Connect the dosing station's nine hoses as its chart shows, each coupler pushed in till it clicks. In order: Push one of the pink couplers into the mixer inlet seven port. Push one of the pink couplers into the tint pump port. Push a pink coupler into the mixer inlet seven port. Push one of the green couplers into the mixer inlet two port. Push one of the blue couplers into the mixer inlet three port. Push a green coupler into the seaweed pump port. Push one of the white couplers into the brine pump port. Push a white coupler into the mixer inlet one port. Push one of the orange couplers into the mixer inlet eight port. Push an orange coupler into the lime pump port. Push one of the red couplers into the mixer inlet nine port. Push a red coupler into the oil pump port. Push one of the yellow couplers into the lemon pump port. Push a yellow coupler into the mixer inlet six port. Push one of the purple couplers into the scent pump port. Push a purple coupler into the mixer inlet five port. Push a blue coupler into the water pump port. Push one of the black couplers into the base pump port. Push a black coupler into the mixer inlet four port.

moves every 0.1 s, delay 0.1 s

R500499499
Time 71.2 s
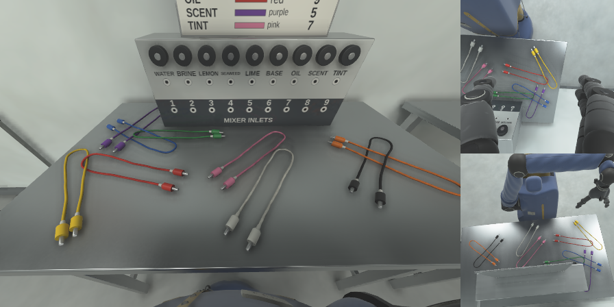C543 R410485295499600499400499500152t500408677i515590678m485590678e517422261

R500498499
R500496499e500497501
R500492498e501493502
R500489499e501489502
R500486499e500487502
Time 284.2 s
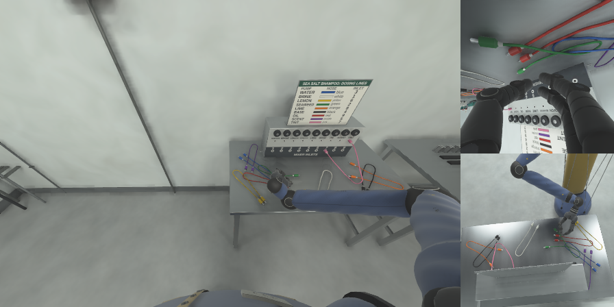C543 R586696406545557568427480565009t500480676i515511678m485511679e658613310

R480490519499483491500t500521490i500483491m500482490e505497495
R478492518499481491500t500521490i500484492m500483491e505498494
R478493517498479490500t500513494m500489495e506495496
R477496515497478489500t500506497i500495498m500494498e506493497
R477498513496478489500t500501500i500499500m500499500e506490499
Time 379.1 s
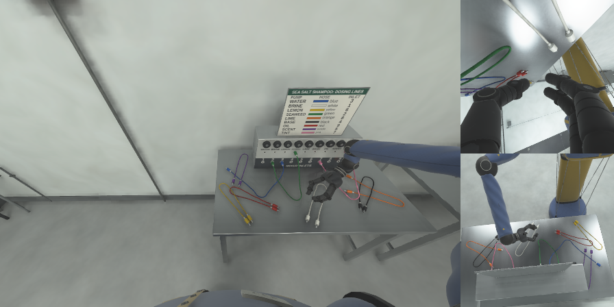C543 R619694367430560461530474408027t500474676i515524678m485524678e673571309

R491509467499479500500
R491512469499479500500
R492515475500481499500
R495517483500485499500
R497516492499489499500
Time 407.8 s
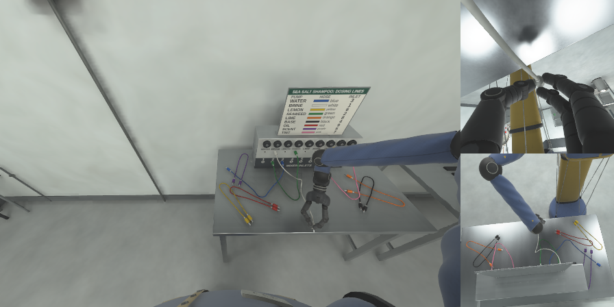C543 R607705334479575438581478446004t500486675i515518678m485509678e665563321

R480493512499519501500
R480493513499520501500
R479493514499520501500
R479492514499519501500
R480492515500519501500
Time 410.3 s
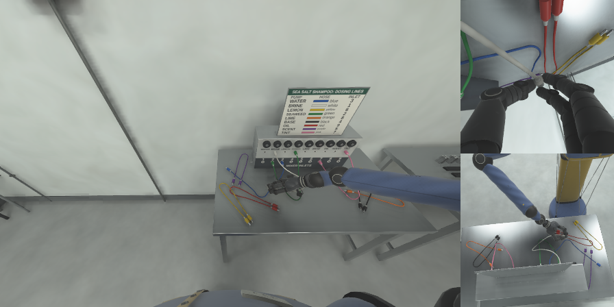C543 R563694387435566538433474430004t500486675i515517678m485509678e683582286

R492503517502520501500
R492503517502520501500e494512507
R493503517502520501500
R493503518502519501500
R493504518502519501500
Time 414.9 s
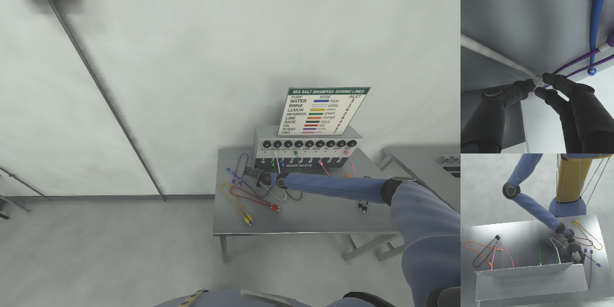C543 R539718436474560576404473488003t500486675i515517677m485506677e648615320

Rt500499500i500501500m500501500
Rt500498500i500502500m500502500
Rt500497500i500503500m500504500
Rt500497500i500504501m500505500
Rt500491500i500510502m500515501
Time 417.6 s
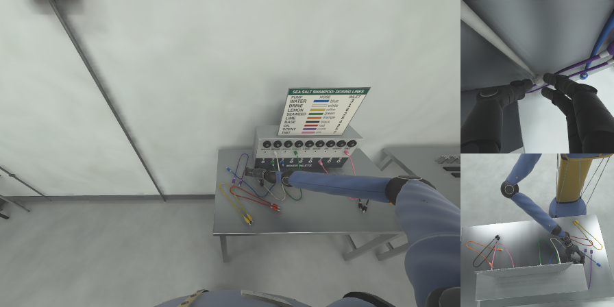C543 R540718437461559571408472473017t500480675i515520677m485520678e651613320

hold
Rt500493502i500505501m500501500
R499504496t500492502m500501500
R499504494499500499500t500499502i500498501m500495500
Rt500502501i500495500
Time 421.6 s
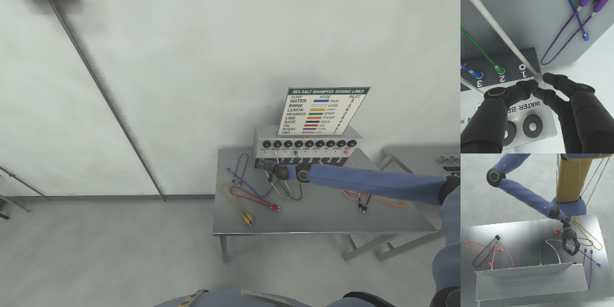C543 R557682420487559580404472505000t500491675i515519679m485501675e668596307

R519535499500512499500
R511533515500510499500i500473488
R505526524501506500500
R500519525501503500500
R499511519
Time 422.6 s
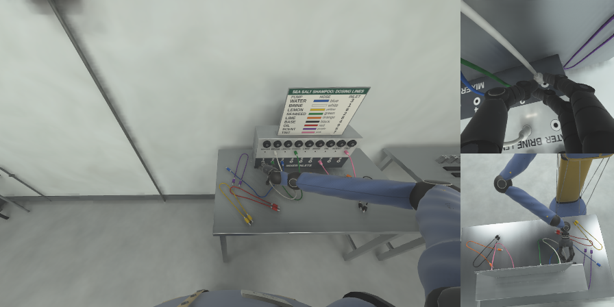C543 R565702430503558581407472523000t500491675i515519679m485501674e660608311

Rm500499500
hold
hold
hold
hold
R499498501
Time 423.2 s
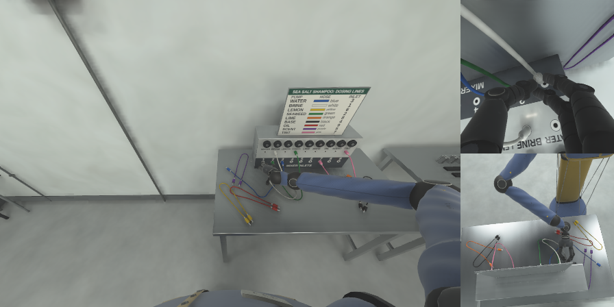C543 R565702430503558581407472523000t500489676i515519679m485501675e660608311

R498498503500501500500
R497498503500502500500
R496498503500502499500e495500506
R496497503
R497497503501501500500
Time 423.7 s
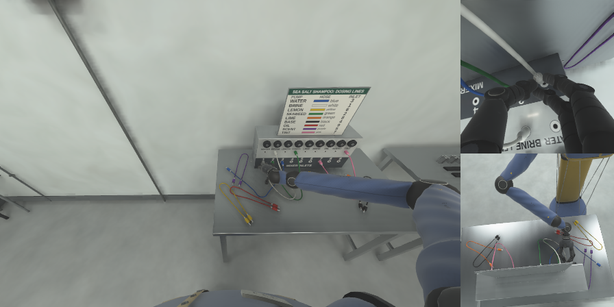C543 R565702432504558581407473525000t500489676i515519679m485501675e659609312

R498499502501502500500
R498499503
R498498504
R499498504
R499498503
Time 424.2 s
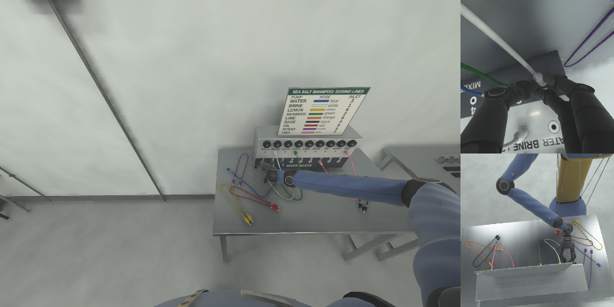C543 R564701434506558582408472526000t500489676i515519679m485501675e657609314

R499498503
R499498503
R499498504
R499498504
R499498504t500511495i500482493m500496498
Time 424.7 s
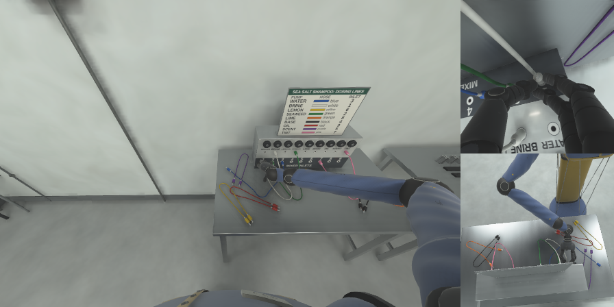C543 R564701437506558581408473526000t500489676i515518678m485501675e656610315

R499499505t500514494i500481493m500494497
R500499505t500517492i500479492m500492496
R500500504t500519490i500484494m500490495
Rt500516491i500487495m500491495
R501501503t500515492i500488496m500492496
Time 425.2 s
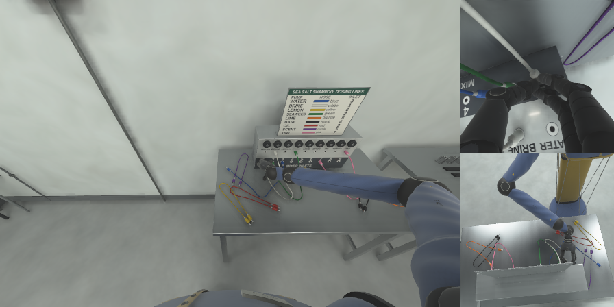C543 R564701438506558582408472526000t500493675i515511676m485502675e656610316

Ri500487495
Rt500516491m500491495
Rt500517491i500486495m500490495
R500501502
R500501501t500509494i500492497m500498498
R500501499t500493499i500504500m500512501
R500501497t500482502i500512502m500521503
R500501495500500500500t500482503i500514502
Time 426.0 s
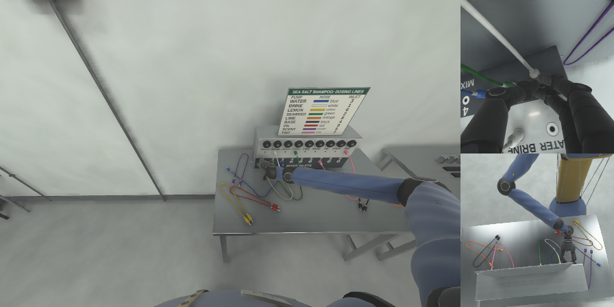C543 R564701438506558581408472526000t500491673i515513676m485507675e656610316

R498500494498498500500t500487503i500512502m500514502
R496499494497497500500t500495501i500505501
R497500496498498500500i500501500
R499502498i500499500
R499503499
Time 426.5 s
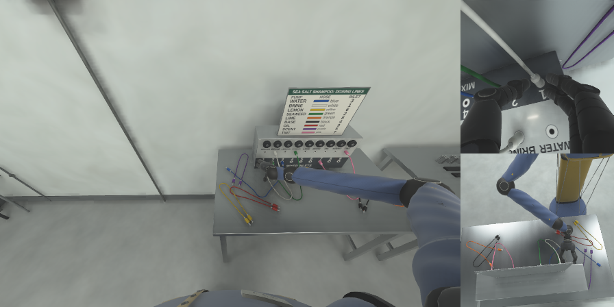C543 R563702436503560580407473524028t500474677i515526678m485525678e656610314

R499503500
hold
R499499499
hold
hold
R499498498t500505500i500496500m500496500e501497501
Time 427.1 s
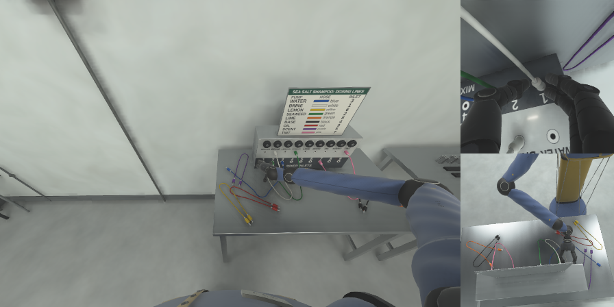C543 R563704436503560580407473524028t500474677i515525678m485525678e656611314

R499497497t500506500i500495500
Ri500495500m500495500
Rt500506500i500495500m500495500
Rt500501500i500495500m500495500
Ri500495500m500495500
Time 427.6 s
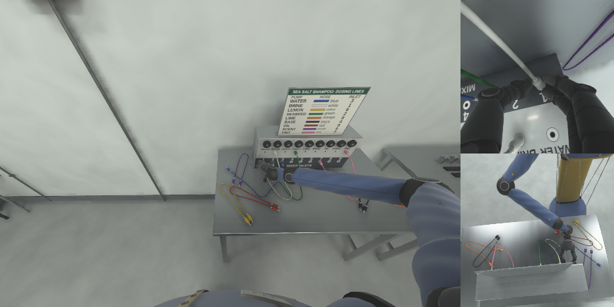C543 R563703436503560580407473524017t500480677i515519678m485520678e656610315

Ri500494500m500495500
Rt500502499i500499499m500501500
Rt500512496i500494497m500495498
Rt500519492i500489495m500490495
Rt500518492i500487494m500488495
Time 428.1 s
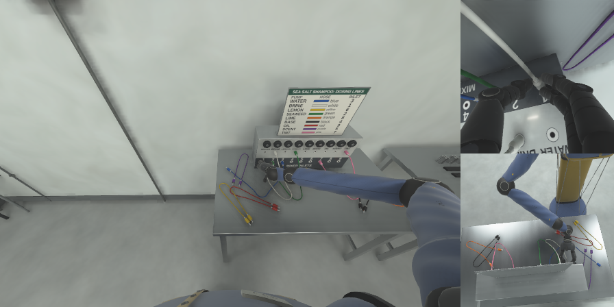C543 R563703436503560580407473524011t500481677i515516678m485515678e656610315

Ri500486495m500487495
Rt500517493i500484494m500486494
Rt500519491i500482492m500483493
Rt500522490i500479491m500481492
Rt500523489i500478490m500480491
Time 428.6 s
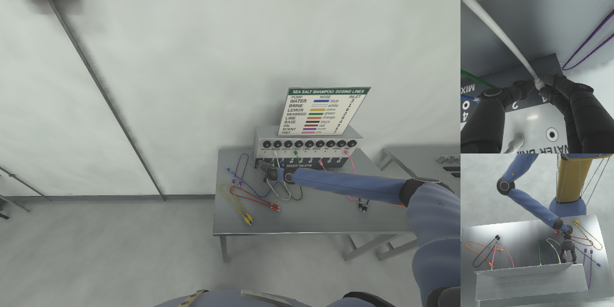C543 R563703436503560580407473524008t500485675i515516678m485515678e656610315

hold
Rt500522489
R500499499500499499500
R502498500499497499500
R503498500497495500500
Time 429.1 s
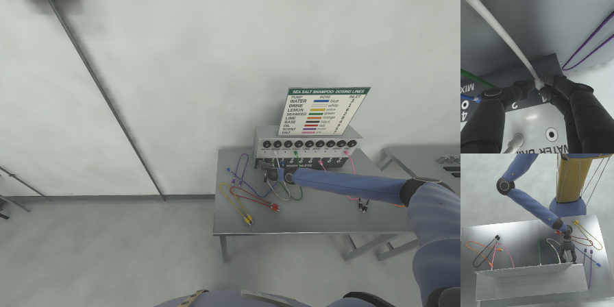C543 R563703436502560580406473522008t500485675i515516678m485515678e657609315

R502498501497496500500
R501499502
R500499503
R500499504
R500499504
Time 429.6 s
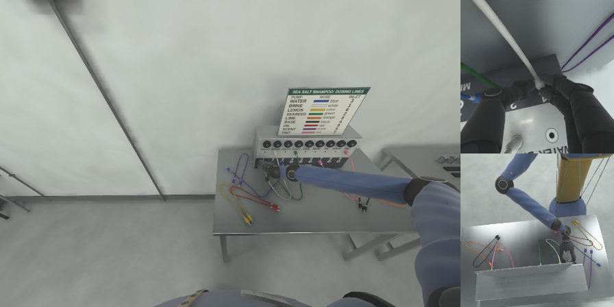C543 R564703437498562578405474518008t500485675i515516678m485515677e658608314

R500499503
hold
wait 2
R500500502500501500500t500511496i500488496m500490496
R500501501t500501500i500499500m500499500
Rt500499500i500501500m500502500
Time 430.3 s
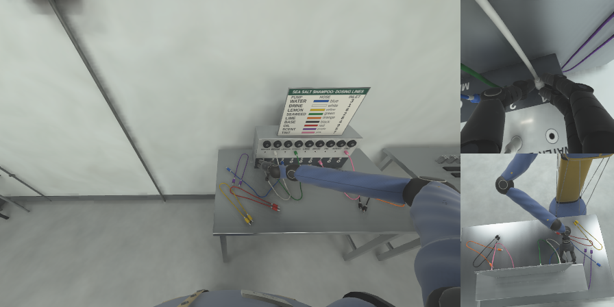C543 R564703437498562578405473519008t500485676i515517678m485515677e658608315

R500500500t500498499i500503499m500503500
R499499498500501500500t500496500i500503500m500503500
R498498496501502500500t500497500i500502500m500502500
R497497495501502500500m500502500
R497497495501503500500t500499500m500501500
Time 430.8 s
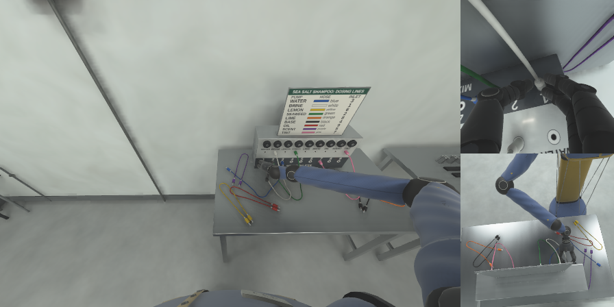C543 R564704436499562579406473520016t500481676i515521678m485519678e658608314

R498497495502503499500t500498500m500501500
R497497495502503499500t500497501m500501500
R498497497
hold
hold
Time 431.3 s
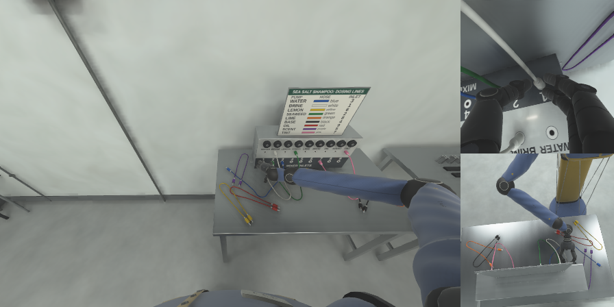C543 R563703435503560580407473524020t500478676i515521678m485521678e657610314

Rt500504500i500495499m500496500
Rt500505500i500494499
Rt500505500i500494500m500496500
Rt500505500i500495500m500496500
Rt500505500i500496500m500496500
Rt500505500i500495500m500496500
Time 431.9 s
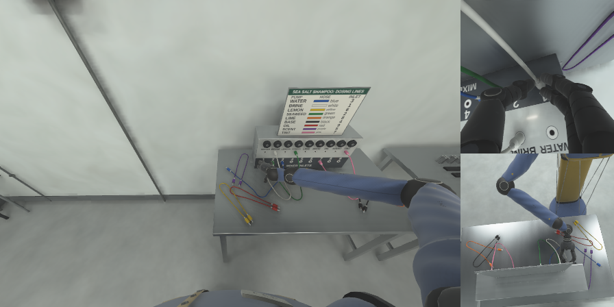C543 R563703435503560580407473524008t500484677i515514678m485516678e657610314

Rt500505500i500495500m500496500
Rt500499500i500495500m500501500
Rt500505497i500496498m500496498
Rt500506497
Rt500507498i500496498m500496499
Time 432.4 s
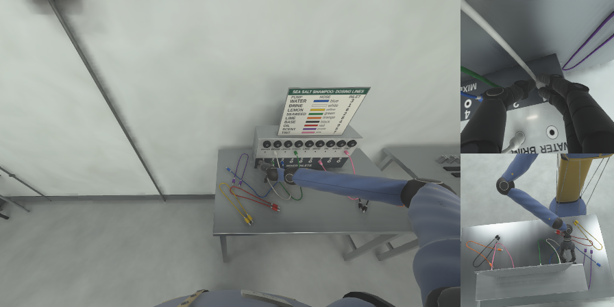C543 R563703435503560580407473524002t500487676i515511678m485513677e657610314

hold
hold
R499499501t500505498i500496498
R499499504
R499499506
R499499507
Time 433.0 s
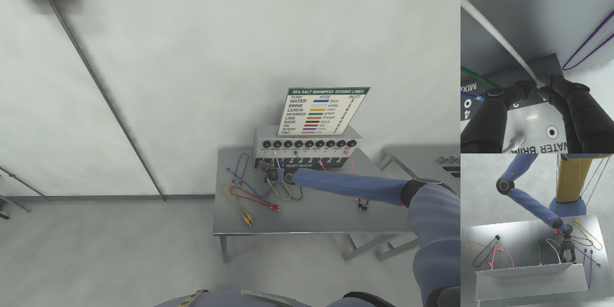C543 R563703435503560580407473524001t500488676i515511678m485513677e657610315

R499499509
R499499510
R499499511
R499499510
hold
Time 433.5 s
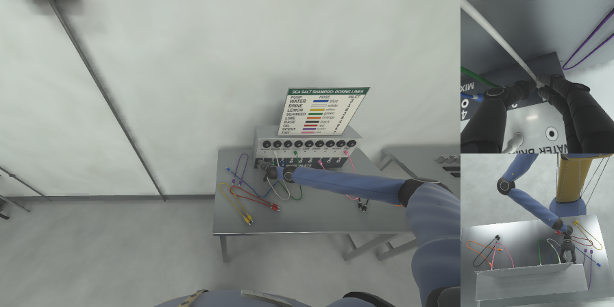C543 R563703438503560580407474524001t500487676i515510677m485512677e656610316

hold
hold
R499500506e499498503
R499500503t500501499i500501500m500501500e500497502
R499500501t500493500i500508500m500507500
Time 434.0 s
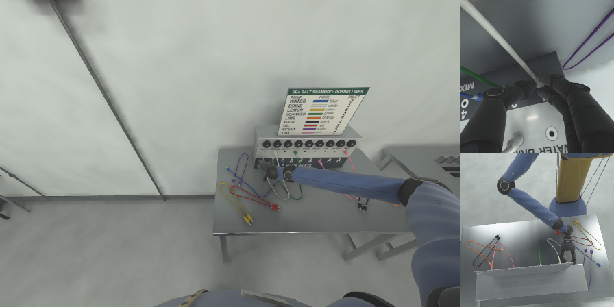C543 R563702438503560580407474524001t500487676i515511677m485512677e656610316

R499500500t500487501i500513501m500512501
R499499498t500487501i500514501m500511501
R499498495
R499496492t500497500i500503500
R499496489
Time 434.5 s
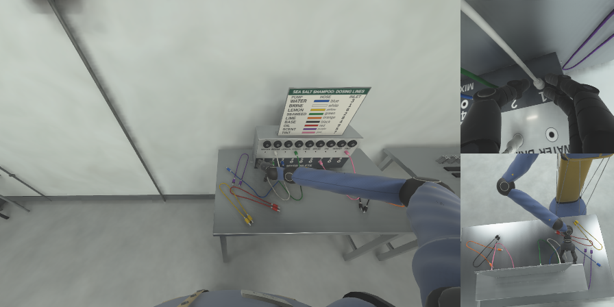C543 R563703436503560580407473524028t500474676i515525678m485524678e656609315

R499495484
R499493479
R499489472
R500485465500499500500e517490485
R502482460500498500500e521486481
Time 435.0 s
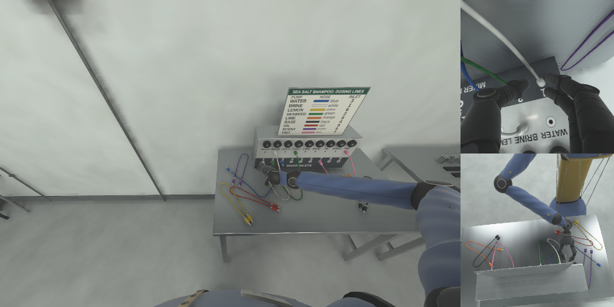C543 R563698422503560580406473523028t500473676i515525678m485524678e663607308

R505480458501497500500e523485477
R509479457501496500500e526482472
R514477457500496500500e529478467
R519477458500495500500e530474463
R524478460500494500500
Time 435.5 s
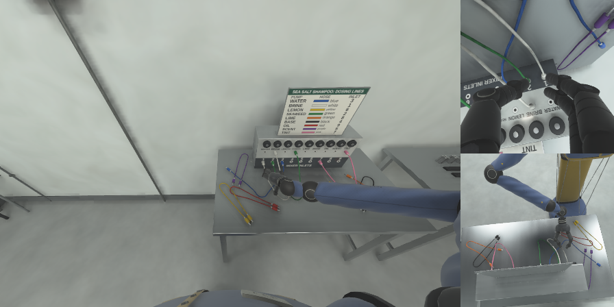C543 R568688402498560580405473518028t500473676i515525678m485525678e673599297

R529479462500493500500
R533483463500492500500
R538489467500491500500
R542495474500490500500
R544505486500490501500
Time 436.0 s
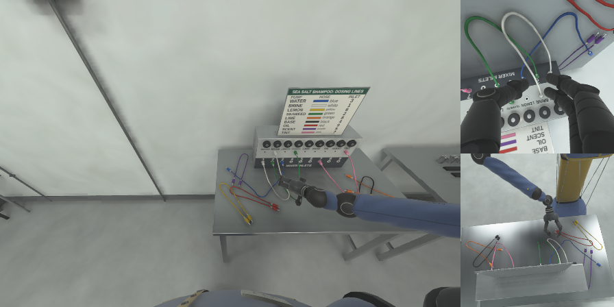C543 R588680382485560578404474502028t500473676i515525678m485525678e691579266

R544514497500490501500
R534515503500491500500
R522510504500492500500
R510505502
hold
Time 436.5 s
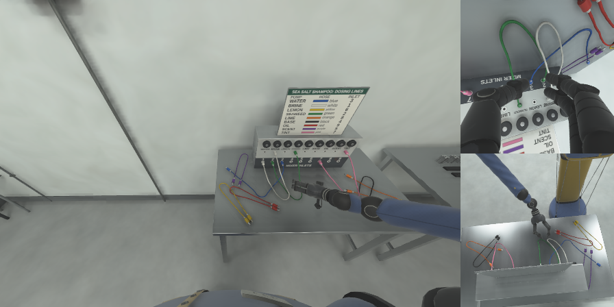C543 R603686382474560576404473488028t500473676i515525678m485525678e693572257

hold
hold
hold
B501497500
B503493500
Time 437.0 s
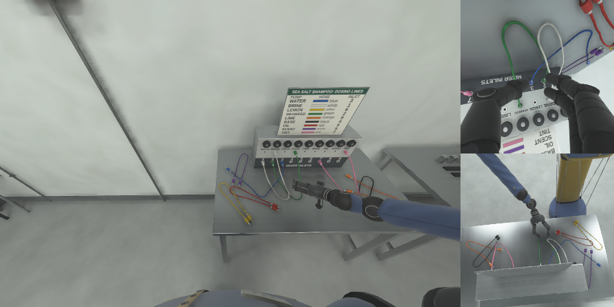C543 R603686382474560576404473488028t500473676i515525678m485525678e694572256

B504489501
B505484501
B506479500
B508475500
B510471500
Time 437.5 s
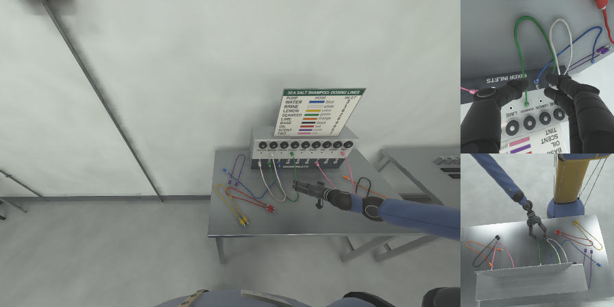C543 R604686382474560576404473489028t500473676i515525678m485525678e694572256

B511468500
B511465500
B512462500
B513460501
B513459501
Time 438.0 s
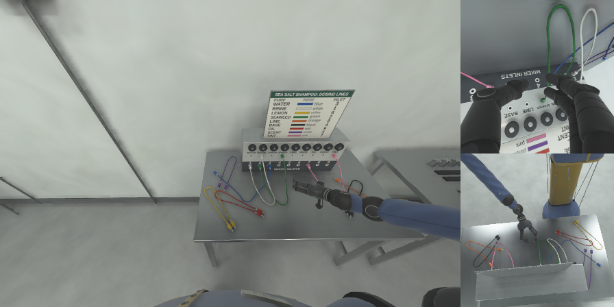C543 R604686382474560576404473489028t500473676i515525678m485525678e692572256

B514457500
B514457500
B514457500
B514458500
B513459500
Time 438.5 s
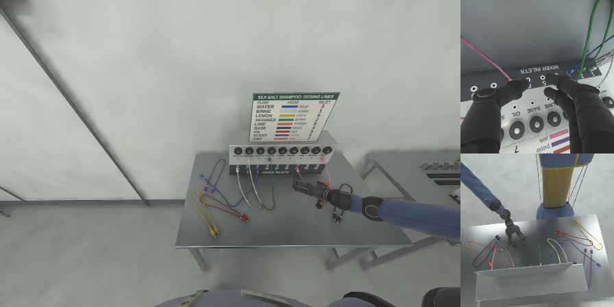C543 R603686382474560576404473488028t500473676i515525678m485525678e691572256

B512461501
B512463501
B511466500
B510469500
B509473500
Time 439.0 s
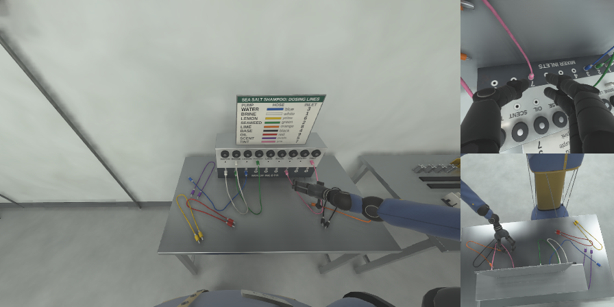C543 R603686382474560575404473488028t500473676i515525678m485525678e691572256

B507477500
B506481500
B505486500
B503491500
B501495500
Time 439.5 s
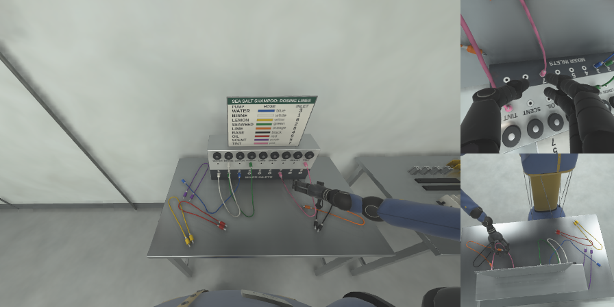C543 R602686382474560575405473488028t500473676i515525678m485525678e692572256

hold
hold
hold
hold
R508494492500497500500
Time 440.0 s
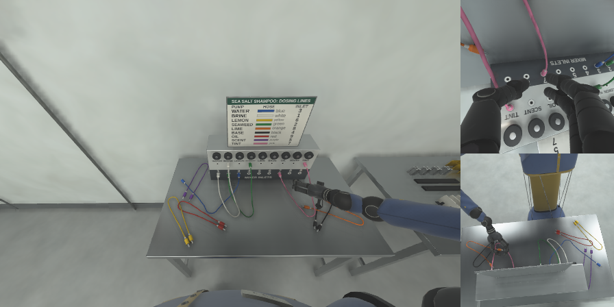C543 R603686382474560576404473488028t500473676i515525678m485525678e694572256

R518490485500494500500
R532488481500491500500
R542491484500489500500
R545502499500489500500
R543515516500490501500
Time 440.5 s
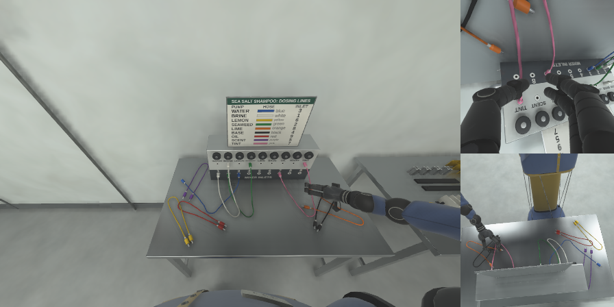C543 R618683376464560571407473475028t500473676i515525678m485525678e696563244

R536525528500492500500
R529529532500494500500
R522530530500495500500
R518530525500496499500
R510525514500497499500
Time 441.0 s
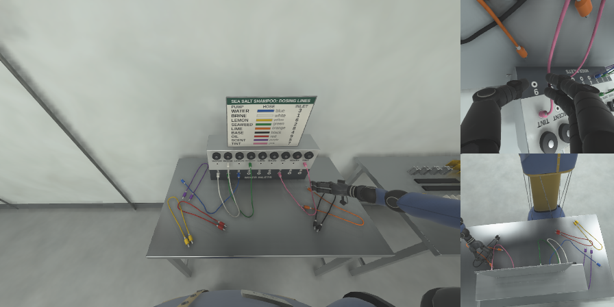C543 R635698390453560565412472462028t500473676i515525678m485525678e694570253

R503518504500498499500
R500508499
hold
R499499499
R499499499
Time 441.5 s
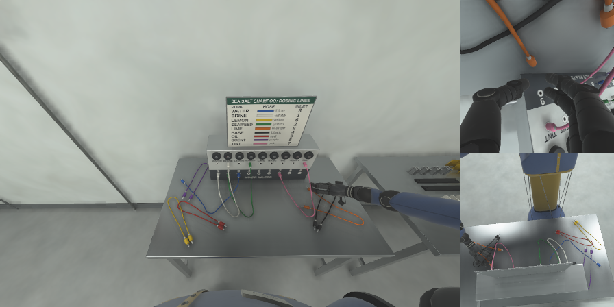C543 R637705392452560564412473460028t500473676i515525678m485525678e692575259

R499499499t500503500i500497500m500497500
R499504500499500499500t500504499i500496499m500497499e498502508
R499511501498500498500t500503500i500498500m500498500
R499517502497500498500t500504499i500496499m500496499
R499521501496500497500t500499500i500501500m500501500
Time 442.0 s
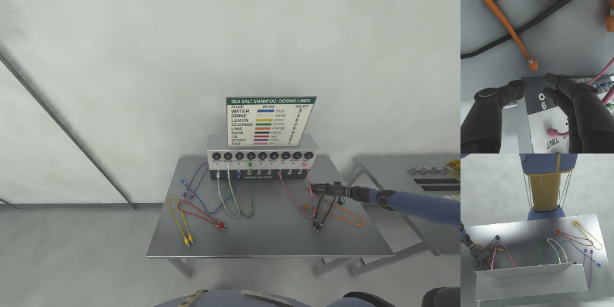C543 R637709393453562563412474461022t500477676i515522678m485522678e692576261

R498518501t500499500i500501500m500501500
R499514500499500498500m500501501
R499510499t500500501
R499505499
R499503499t500499501
